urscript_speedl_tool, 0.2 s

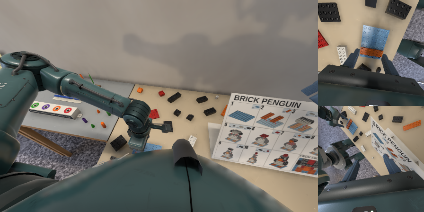R 383 204 210, -46 89 -4, 62 35 70, 70. L -61 470 192, -1 100 0, -24 0 -97, 65. Base. Head 10 50. Camera 559, 0 76 64, 100 0 0

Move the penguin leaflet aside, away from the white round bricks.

speedl(in_tool([-0.026, 0.196, -0.018, 0.82, -0.12, -0.95]), a=5) # right
rq_move(93) # right
speedl(in_tool([0.000, 0.000, 0.000, 0.00, 0.00, 0.00]), a=5) # left
rq_move(105) # left
set_base([0.000, 0.000, 0.00])
set_head([0.00, 0.00])
